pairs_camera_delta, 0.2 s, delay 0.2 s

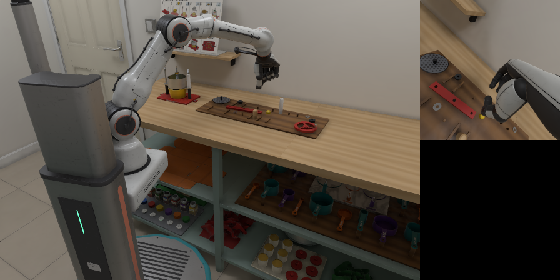R 251 -257 1531, 3 88 48, 35 -46 82, 13, tips 24 42 155, 25 91 157, 9 61 105, -14 57 94, -30 55 85. Base. Camera 1495, -3 -88 -48

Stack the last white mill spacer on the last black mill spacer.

position x=+81 y=+37 z=-31 rotation rx=-0.3 ry=-0.3 rz=-0.6 grip=-1 thumb thumb_x=+0 thumb_y=+0 thumb_z=+0 index index_x=+0 index_y=+0 index_z=-1 middle middle_x=+0 middle_y=+0 middle_z=+0 ring ring_x=+0 ring_y=+0 ring_z=+0 little little_x=+0 little_y=+0 little_z=+0
